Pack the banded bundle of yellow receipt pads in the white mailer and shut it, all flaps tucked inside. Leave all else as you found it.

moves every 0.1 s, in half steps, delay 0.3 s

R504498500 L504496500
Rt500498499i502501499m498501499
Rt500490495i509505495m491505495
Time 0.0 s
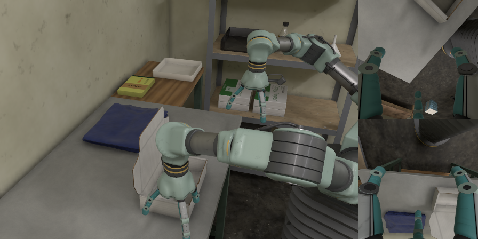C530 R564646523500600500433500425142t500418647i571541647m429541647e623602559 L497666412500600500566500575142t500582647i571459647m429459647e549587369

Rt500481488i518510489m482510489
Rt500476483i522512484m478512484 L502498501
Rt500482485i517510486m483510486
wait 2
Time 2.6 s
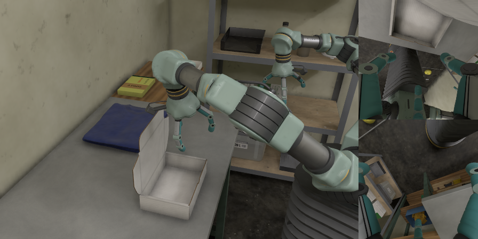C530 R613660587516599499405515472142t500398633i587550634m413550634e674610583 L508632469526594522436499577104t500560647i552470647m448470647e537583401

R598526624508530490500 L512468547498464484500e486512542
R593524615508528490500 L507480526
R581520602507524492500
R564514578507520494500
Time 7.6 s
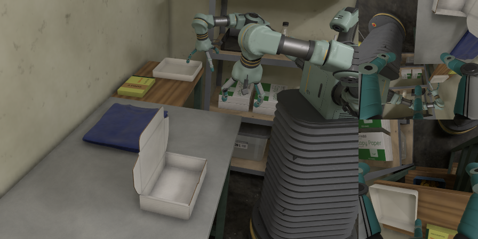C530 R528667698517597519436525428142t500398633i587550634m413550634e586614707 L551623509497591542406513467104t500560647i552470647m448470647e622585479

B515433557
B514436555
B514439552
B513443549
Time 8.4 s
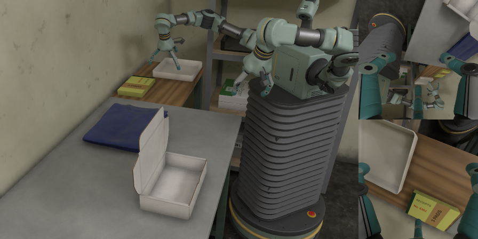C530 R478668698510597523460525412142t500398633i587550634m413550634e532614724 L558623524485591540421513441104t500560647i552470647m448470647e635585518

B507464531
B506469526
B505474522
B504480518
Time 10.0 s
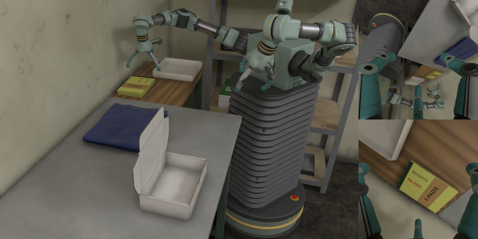C530 R454668692507597524475525407142t500398633i587550634m413550634e502614726 L560623533479591537431513429104t500560647i552470647m448470647e636584538

R454580531500502500500t500513507i482489509m518489509
R454588531t500501501i497498502m503498502
R465586525t500497499i507504496m493504496
R477580515
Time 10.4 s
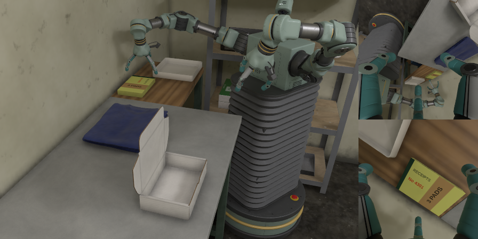C530 R449676695507597524475525407142t500405637i578545640m422545640e500619725 L560623533479591537431513429104t500560647i552470647m448470647e636584539

R491568507
R497554503t500504503i498499502m502499502
R501538503t500505503i495497503m505497503
R502524501t500512506i485492508m515492508
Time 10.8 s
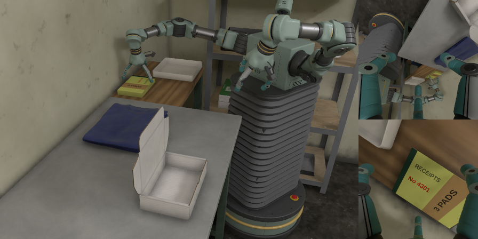C530 R443690698507597524474525407142t500402636i584548637m416548637e498627723 L560623533479591537431513429104t500560647i552470647m448470647e636584539

Rt500502502i497498502m503498502
R504504500t500509504i488493506m512493506
Rt500516505i476487508m524487508
Rt500517505i475486508m526486508
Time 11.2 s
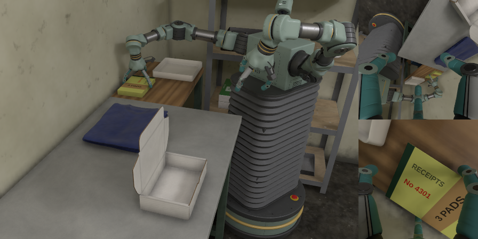C530 R443695698507597524474525407142t500411641i577544641m422544641e498630724 L560623533479591537431513429104t500560647i552470647m448470647e637584539

Rt500514504i474487507m527487508
Rt500509503i471488507m530488508
Rt500507502m530489508
Ri470490507
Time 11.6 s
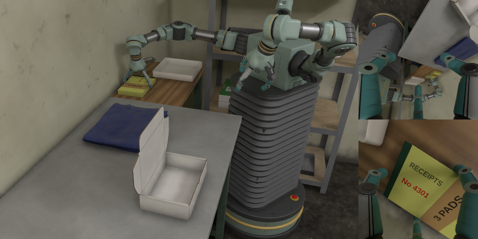C530 R443695698507597524474525407142t500427647i575537643m424537642e498630724 L560623532479591537431513429104t500560647i552470647m448470647e636584538

Rm530491507
Rt500501500
Rm530492507
hold
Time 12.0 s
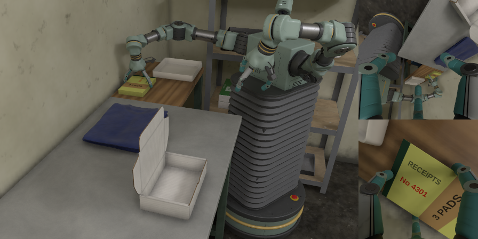C530 R443695698507597524474525407139t500434649i575534643m424534643e498630724 L560623533479591537431513429104t500560647i552470647m448470647e637584539

hold
hold
hold
hold
hold
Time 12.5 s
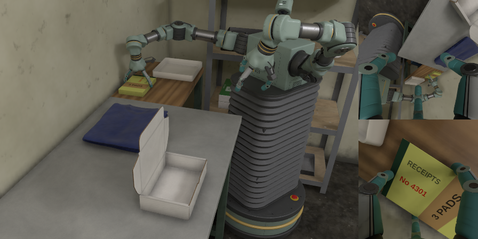C530 R443695699507597524474525407137t500434649i575533644m424532644e498630724 L560623533479591537431513429104t500560647i552470647m448470647e636584539

R502498501
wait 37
R502494501
R504488501
R504472500
R508452495
R520432482499498504500
R535424466498494506500
R556426444496490509500
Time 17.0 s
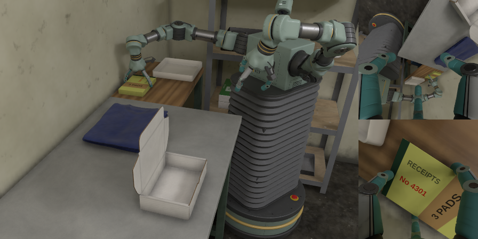C530 R443694699507597524474525407137t500434649i575533644m424532644e498629724 L560623533479591537431513429104t500560647i552470647m448470647e636584539

R574436426496486511500
R589450408495484513500
R601460400496482516500
R606468393496480516500
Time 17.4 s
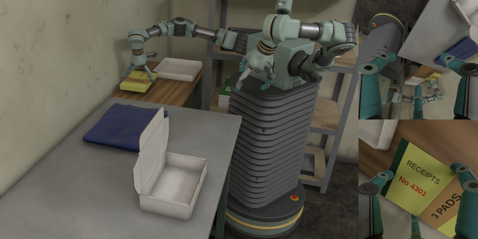C530 R448684693503597524476524406137t500434649i575533644m424532644e500623726 L560623533479591537431513429104t500560647i552470647m448470647e637584539

R608470392494480517500
R609472390494480517500
R608472392494480515500
R608472392496480516500
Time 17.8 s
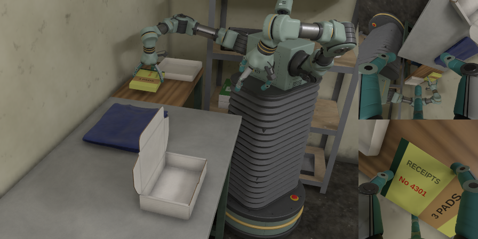C530 R462679678493597523484521404137t500434649i575533644m425532644e500621726 L560623533479591537431513429104t500560647i552470647m448470647e636584539

R606472391496482516500m530494506
R606474391498482516500e490472404
R608474392498482516500e494470393
R608474394498480516500e500468382
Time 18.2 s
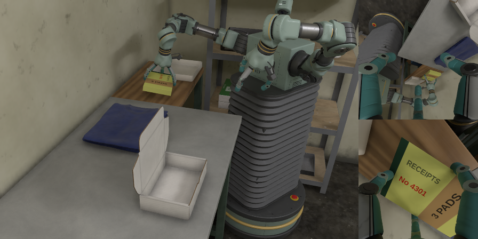C530 R478675660482596520493518402137t500434649i576532644m425532644e499618717 L560623533479591537431513429104t500560647i552470647m448470647e636584539

R608472394498480516500e507472372
R608472394498480516500e515470366
R608474394498480516500e524470359
R608474394500482517500e537466354
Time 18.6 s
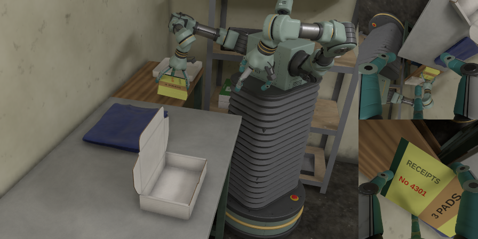C530 R494672643471594517501518402137t500434649i576532644m425532644e498613699 L560623532479591537431513429104t500560647i552470647m448470647e637584539

R606474393499482519500
R606474393499482519500
R606474393500482517500
R606474393502482518500
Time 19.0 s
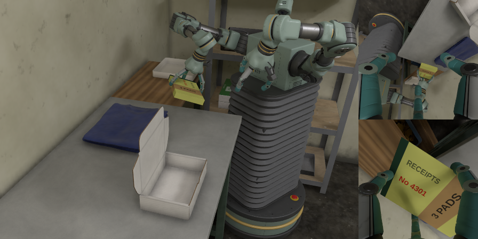C530 R510669626461591514510519402137t500434649i576532644m425532644e503608677 L560623532479591537431513429104t500560647i552470647m448470647e637584539

R604474397502482518500
R597476404502484518500
R586478415501484515500
R568482436500488511500
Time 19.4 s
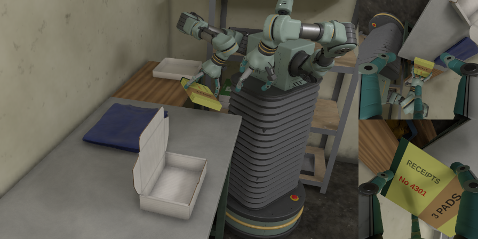C530 R526665608451586511517522404137t500434649i576532644m425532644e515602654 L560623532479590537431513429104t500560647i552470647m448470647e637584539

R549486457499492508500
R528490477499496504500
hold
hold
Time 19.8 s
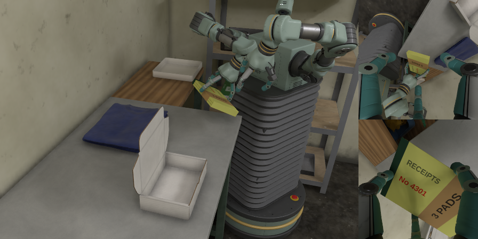C530 R539663594443582508523525406137t500434649i576532644m425532644e528599641 L560623532479590537431513429104t500560647i552470647m448470647e636584539

hold
hold
hold
hold
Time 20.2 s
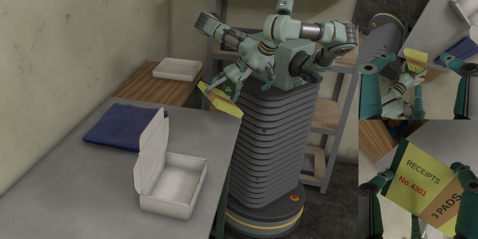C530 R541662592442581508523526406137t500434649i576532644m425532644e530599639 L560623532479590537431513429104t500560647i552470647m448470647e636584539

R500494504
R500494506
hold
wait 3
B499502498
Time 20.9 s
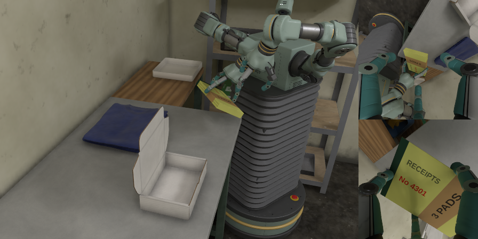C530 R541662592442581508523526406137t500434649i576532644m425532644e529599639 L560623532479590537431513429104t500560647i552470647m448470647e636584539

B498509492
B495520483
R504494500497500501500 B492532474
B490542465
R510494497 B489551458
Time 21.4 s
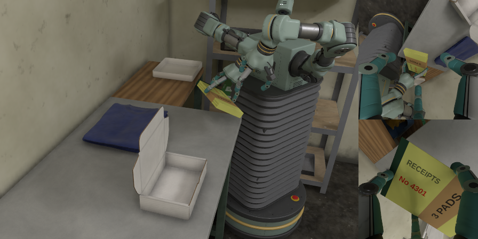C530 R541662593442581509521525406137t500434649i576532644m425532644e532599639 L559623532480591537429513430104t500560647i552470647m448470647e637584536

B487557453
R502496501498500499500 B486562449
B486564446
B487565445
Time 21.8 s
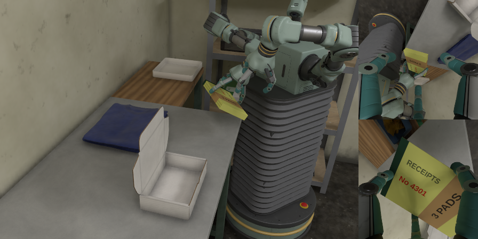C530 R549662588443581515511525404137t500434649i576532644m425532644e544599636 L561623526484590539422513438104t500560647i552470647m448470647e637584522

B487563447
B487560450
B488554455
B489547461
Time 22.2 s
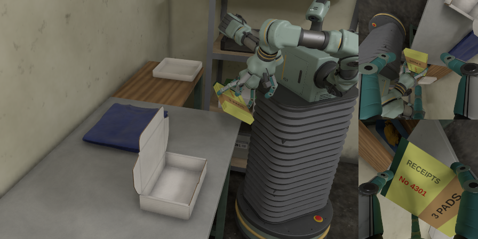C530 R558662582446581523497525403137t500434649i576532644m425532644e560599630 L560623519490590541414513451104t500560647i552470647m448470647e635584504

B491538468
B493528476
B496516486
B499507495
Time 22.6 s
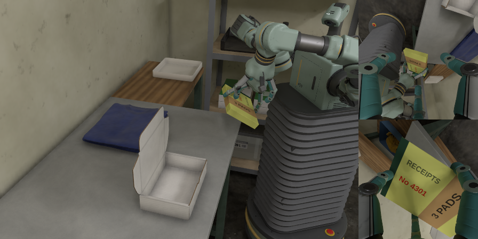C530 R564662576449581529486525404137t500434649i576532644m425532644e571599625 L559623513494590542409513461104t500560647i552470647m448470647e632584490

B502505498
B505511497
B509519494
B513528492
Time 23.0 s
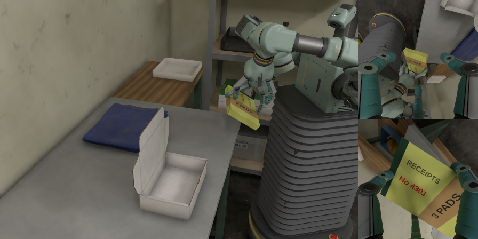C530 R565662575450581530483525405137t500434649i576532644m425532644e573599623 L559623512496591542408513463104t500560647i552470647m448470647e631584487

B516535489
B518542487
B521546485
B524552484
